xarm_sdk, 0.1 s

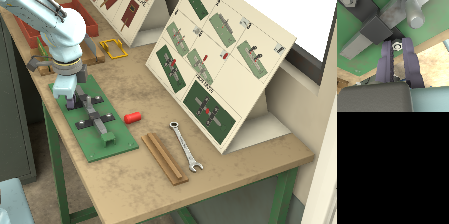R 347 264 948, 1 0 -100, -47 -89 -1, 12. Camera 111 -741 1667, 36 72 -60, 90 -43 2
arm.set_servo_cartesian([347.3, 263.9, 948.0, -179.5, -0.4, -27.7])
arm.set_gripper_position(141)

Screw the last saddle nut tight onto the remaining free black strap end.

arm.set_servo_cartesian([347.8, 261.6, 948.0, -179.4, 0.1, -55.7])
arm.set_gripper_position(1)
